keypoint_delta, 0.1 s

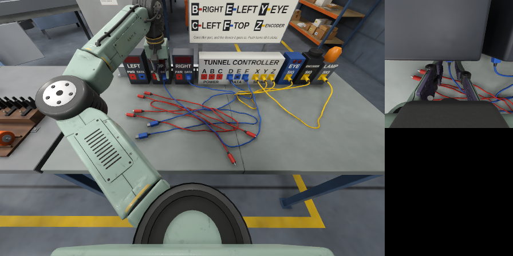R -135 351 593, 0 99 14, 100 0 1, 27. Base. Head 0 52. Camera 429, 0 78 62, 100 0 0

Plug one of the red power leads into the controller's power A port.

R494483490496500494496500506 B500500500
